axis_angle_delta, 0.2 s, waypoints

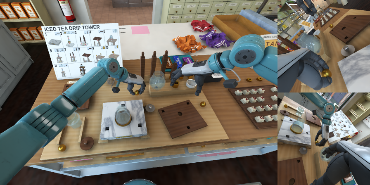R 471 -228 942, 0 0 -100, 64 77 0, 88, tips 15 -4 124, 24 99 125, 6 99 125. L 568 -37 814, 1 -3 -100, -26 96 -3, 19, tips 15 -29 124, 24 -64 125, 7 -64 124. Base. Camera 159 -8 1319, 63 -6 -78, -10 -100 0

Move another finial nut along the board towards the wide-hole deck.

right position: 0.0 0.0 0.0; rotation: -0.19 -0.83 -0.52 0.1; gripper: 8.8; thumb: 0.0 0.0 0.0; index: 0.0 0.0 0.0; middle: 0.0 0.1 0.0
left position: 0.3 3.1 1.9; rotation: -0.25 0.96 -0.14 0.1; gripper: 0.5; thumb: 0.1 -1.1 -0.3; index: -0.1 0.5 -0.2; middle: 0.0 0.5 -0.2
